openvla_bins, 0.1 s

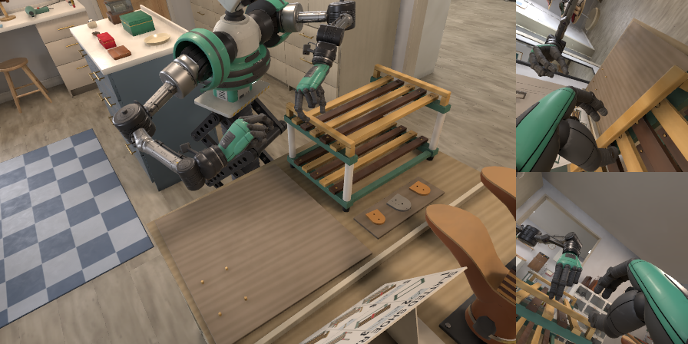R 18 -100 900, 79 -4 61, 28 -86 -42, 26, tips 15 26 125, 24 67 125, 6 67 125, -10 40 66, -21 39 59. L 166 -175 1032, 29 88 38, 84 -42 35, 48, tips 15 -15 125, 23 -79 125, 6 -78 125, -10 -40 61, -22 -40 56. Base. Camera 839, -11 -76 -65

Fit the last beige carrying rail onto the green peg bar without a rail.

128 128 128 128 128 128 71 128 128 128 128 128 128 128 128 128 128 128 128 128 128 128 130 113 133 128 128 128 133 128 128 128 128 128 128 129 128 128 128 128 128 128 128 129 128 128 128
